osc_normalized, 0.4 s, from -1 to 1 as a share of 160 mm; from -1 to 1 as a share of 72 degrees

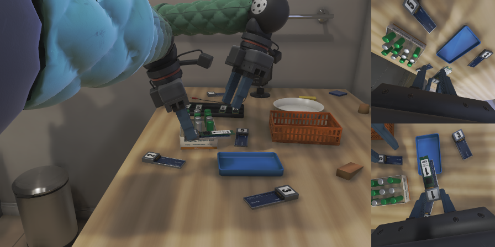R 702 173 99, 34 5 -94, 13 -99 0, 34. L 800 251 140, -36 -17 -92, 42 -91 0, 32. Base. Camera 723 -441 359, -4 93 -37, 100 4 -2

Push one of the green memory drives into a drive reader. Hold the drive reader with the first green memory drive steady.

[0.083, -0.126, -0.001, -0.002, -0.002, -0.405, 0.56, 0.096, 0.695, -0.002, 0.013, -0.026, 0.371, 0.42, 0.000, 0.000, -0.001]
